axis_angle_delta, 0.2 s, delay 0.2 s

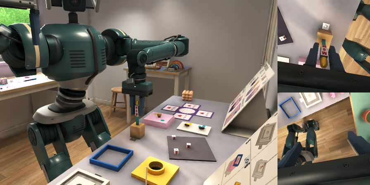R 254 -330 1195, 0 0 -100, 0 -100 0, 110. L 319 59 925, 1 0 -100, -99 -17 -1, 25. Base. Camera 780 -523 1199, -59 76 -26, 79 62 0

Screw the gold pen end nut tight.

left position: 0.0 0.0 0.5; rotation: 0.00 0.00 1.00 24.4
base: 0.0 0.0 0.0
